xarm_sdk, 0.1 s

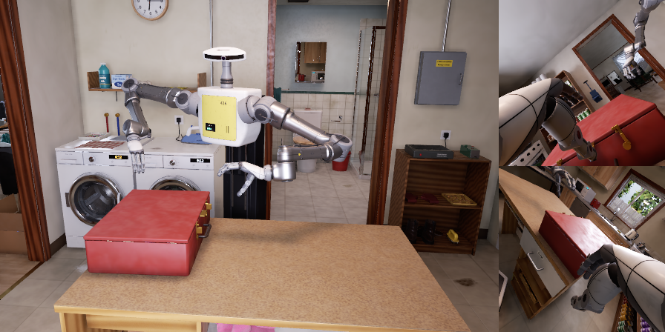R 394 -283 188, 7 11 -99, 57 81 14, 44, tips 14 21 134, 25 81 135, 6 81 135, -11 82 132. L 433 302 238, 38 -63 -68, -34 58 -74, 99, tips 9 6 133, 24 -109 135, 7 -109 135, -11 -109 132. Base. Camera 1660 1205 729, -80 -53 -27, -55 83 1
right.set_servo_cartesian([394.4, -282.9, 188.2, 172.2, -0.3, 144.9])
right.set_gripper_position(358)
right.move_thumb(13.7, 20.7, 134.1)
right.move_index(24.9, 80.6, 135.3)
right.move_middle(6.2, 80.7, 135.4)
right.move_ring(-11.3, 81.6, 131.8)
left.set_servo_cartesian([433.4, 302.3, 237.6, -132.6, 0.1, -149.5])
left.set_gripper_position(810)
left.move_thumb(9.3, 6.3, 133.4)
left.move_index(24.5, -108.8, 135.4)
left.move_middle(6.5, -108.5, 135.5)
left.move_ring(-11.4, -109.2, 131.5)
base.move(0.0, 0.0, 0.0)

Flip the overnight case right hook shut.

right.set_servo_cartesian([394.3, -282.9, 188.3, 172.1, -0.4, 144.9])
right.set_gripper_position(360)
right.move_thumb(13.5, 21.0, 134.1)
right.move_index(25.0, 80.5, 135.3)
right.move_ring(-11.3, 81.7, 131.8)
left.set_servo_cartesian([436.4, 322.1, 249.4, -134.3, 0.5, -149.5])
left.set_gripper_position(806)
left.move_thumb(9.0, 6.1, 133.4)
left.move_index(24.4, -108.8, 135.5)
left.move_middle(6.5, -109.2, 135.5)
left.move_ring(-11.3, -108.6, 130.8)
base.move(0.0, -0.1, 0.0)
